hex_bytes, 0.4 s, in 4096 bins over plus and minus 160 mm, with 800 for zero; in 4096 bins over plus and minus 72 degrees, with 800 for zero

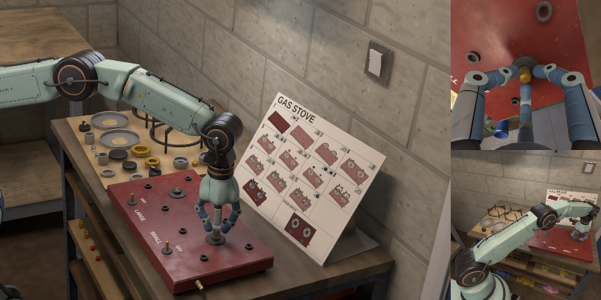R 41 907 1356, 0 100 0, 85 0 -53, 25, tips 0 -21 146, 17 10 146, -18 10 146. Base. Camera 988, 3 46 89, 100 -7 0

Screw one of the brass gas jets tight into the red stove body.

8008008008047FA2C4D30800800800800800800800800800800800800
